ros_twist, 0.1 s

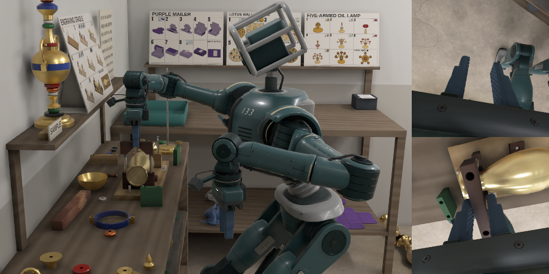R 428 -186 935, 0 0 -100, -24 -97 0, 20. L 279 401 862, -1 1 -100, 1 -100 -1, 30. Base. Camera 621 1588 1420, -23 -94 -25, -97 23 1

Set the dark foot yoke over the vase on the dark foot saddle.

right_twist: {linear: {x: 0.000, y: 0.000, z: 0.000}, angular: {x: 0.00, y: 0.00, z: 0.00}}
right_gripper: {position: 0.000}
left_twist: {linear: {x: 0.000, y: 0.000, z: 0.000}, angular: {x: 0.00, y: 0.00, z: 0.00}}
left_gripper: {position: 0.030}
cmd_vel: {linear: {x: 0.000, y: 0.000}, angular: {z: 0.00}}
